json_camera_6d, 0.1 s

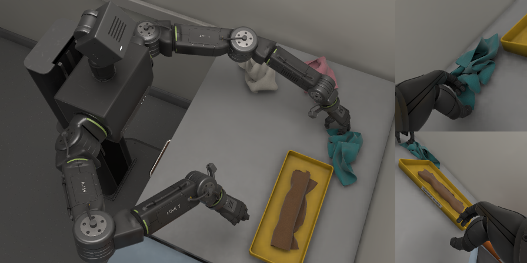R 104 241 1234, 1 47 88, 95 28 -16, 32, tips 12 17 105, 20 61 106, 5 62 105, -9 33 55, -18 33 50. L 480 -8 1472, 0 47 88, -89 -40 22, 30, tips 12 -18 105, 20 -60 105, 5 -61 105, -9 -34 56, -18 -33 50. Base. Camera 2172, -1 -47 -88
{"right": {"position": [0.104, 0.241, 1.234], "rotation": [0.325, -0.836, 0.441, 0.946, 0.283, -0.161], "gripper": 0.032, "thumb": [0.012, 0.017, 0.105], "index": [0.020, 0.061, 0.106], "middle": [0.005, 0.062, 0.105], "ring": [-0.009, 0.033, 0.055], "little": [-0.018, 0.033, 0.050]}, "left": {"position": [0.480, -0.008, 1.472], "rotation": [-0.453, 0.788, -0.416, -0.891, -0.399, 0.215], "gripper": 0.030, "thumb": [0.012, -0.018, 0.105], "index": [0.020, -0.060, 0.105], "middle": [0.005, -0.061, 0.105], "ring": [-0.009, -0.034, 0.056], "little": [-0.018, -0.033, 0.050]}, "base": [0.000, 0.000, 0.000]}

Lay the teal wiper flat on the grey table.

{"right": {"position": [0.104, 0.242, 1.234], "rotation": [0.325, -0.836, 0.441, 0.946, 0.283, -0.161], "gripper": 0.032, "thumb": [0.012, 0.017, 0.105], "index": [0.020, 0.061, 0.106], "middle": [0.005, 0.062, 0.105], "ring": [-0.009, 0.034, 0.055], "little": [-0.018, 0.033, 0.050]}, "left": {"position": [0.481, -0.004, 1.480], "rotation": [-0.452, 0.790, -0.415, -0.892, -0.397, 0.216], "gripper": 0.029, "thumb": [0.012, -0.018, 0.105], "index": [0.020, -0.060, 0.105], "middle": [0.005, -0.060, 0.105], "ring": [-0.009, -0.034, 0.056], "little": [-0.018, -0.033, 0.050]}, "base": [0.000, 0.000, 0.000]}
